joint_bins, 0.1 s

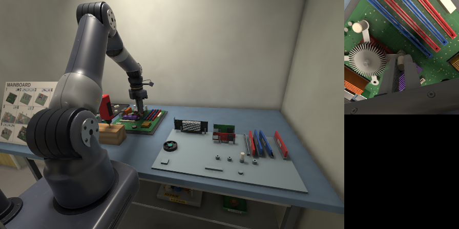R joints -10 52 69 0 59 39, 592 100 65, 0 0 -100, -48 -88 0, 11. Torso joints 539. Base. Camera -183 -334 424, 86 28 -42, 27 -96 -7

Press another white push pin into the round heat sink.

128 129 128 128 127 128 1 128 128 128 128
